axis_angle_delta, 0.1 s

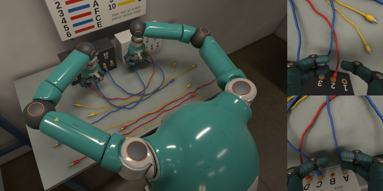R 567 -62 90, 7 -1 -100, 24 97 1, 21, tips 0 -20 129, 12 18 130, -12 18 130. L 551 198 94, 12 2 -99, -21 98 0, 21, tips 0 20 129, 12 -18 130, -12 -19 131. Base. Camera -64 307 850, 46 -31 -83, -53 -85 3

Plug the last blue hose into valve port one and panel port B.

right position: -2.4 -1.3 0.4; rotation: 0.00 0.03 -1.00 9.3; thumb: 0.0 0.0 0.0; index: 0.0 0.0 0.0; middle: 0.0 0.0 0.0
left position: -2.8 3.2 0.2; rotation: 0.00 0.10 0.99 9.6; gripper: 2.1; thumb: 0.0 0.0 0.0; index: 0.0 0.0 0.0; middle: 0.0 0.0 0.0
